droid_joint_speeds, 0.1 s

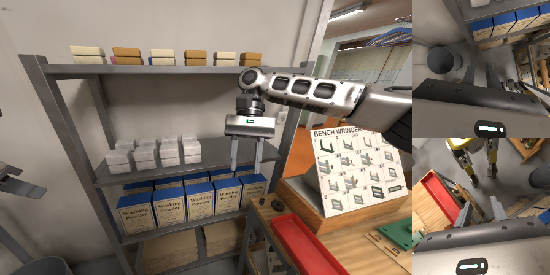R joints 109 27 -94 78 135 -108 72, 401 -100 334, -48 12 -87, 24 97 0, 42. L joints 140 93 -105 136 94 -95 29, 341 340 330, 48 0 -88, -21 -97 -12, 23. Torso joints 469. Base. Head -1 25. Camera 133 -2 535, 91 -2 -42, -2 -100 0

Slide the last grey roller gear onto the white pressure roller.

[0.00, 0.00, 0.00, 0.00, 0.00, 0.00, 0.00, 0.62, 0.00, 0.00, 0.00, 0.00, 0.00, 0.00, 0.00, 0.79, 0.000, -0.004, 0.000, -0.47, 0.00, 0.00]
